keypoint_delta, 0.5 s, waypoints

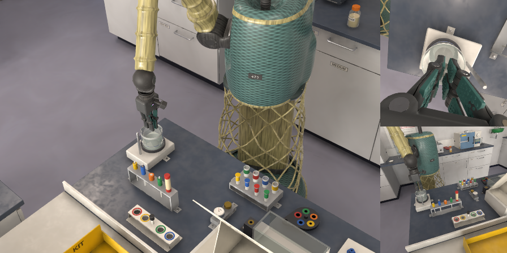R -225 1399 1586, 1 100 0, -67 1 -74, 8. Base. Camera 1556, -3 67 74, 100 5 0

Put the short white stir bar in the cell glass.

R498510501493499495503499507 B500500500
